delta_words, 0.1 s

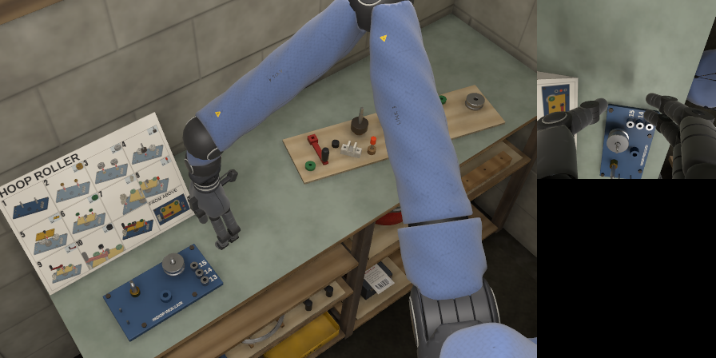R -155 1309 875, 0 100 0, 65 0 -76, 61, tips 0 -43 177, 15 41 178, -15 41 178. Base. Camera 1407, -1 79 62, 100 2 0

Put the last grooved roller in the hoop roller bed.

R right 47 up 2 away 32 tipaway 0 open 1t500499500i500500500m500500500 B500500500
